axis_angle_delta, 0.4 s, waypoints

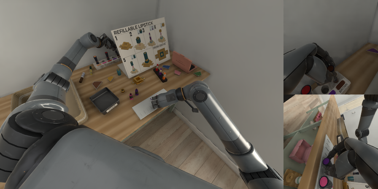R 404 50 24, 25 46 -85, -70 69 17, 7, tips 16 30 123, 25 64 125, 6 44 75, -13 40 67. L 731 505 94, 44 -40 -80, -82 -55 -17, 14, tips 17 -31 123, 25 -61 124, 6 -62 125, -14 -43 56. Base. Head 22 54. Camera 118 27 491, 55 22 -81, 37 -93 0

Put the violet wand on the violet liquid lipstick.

right position: 0.0 0.0 -0.1; rotation: -0.25 0.96 -0.14 0.1; gripper: 0.0; thumb: 0.2 1.2 -0.4; index: -0.1 -1.2 -0.4; middle: 0.0 0.0 -0.3; ring: 0.0 0.0 -0.3
left position: 1.3 -0.6 -0.3; rotation: 0.43 0.90 -0.01 11.1; gripper: 0.0; thumb: 0.1 -1.5 -0.4; index: 0.0 0.5 -0.2; middle: 0.0 0.9 -0.4; ring: 0.0 0.0 0.0
base: 0.0 0.0 0.0
head: 0.1 0.0
